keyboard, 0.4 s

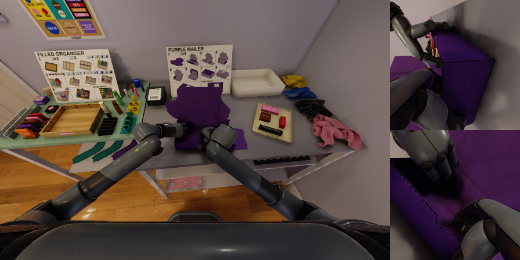R 56 572 352, -2 100 -3, -25 2 97, 61, tips 17 8 123, 27 88 124, 6 82 123, -16 80 121. L -90 549 424, 0 67 74, -100 -1 1, 19, tips 17 -31 123, 25 -69 125, 6 -64 125, -14 -61 121. Base. Head 0 53. Camera 591, 0 79 61, 100 0 0

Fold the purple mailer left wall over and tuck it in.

R> x1 L> a5 r8 x17 thumb 0 -5 0
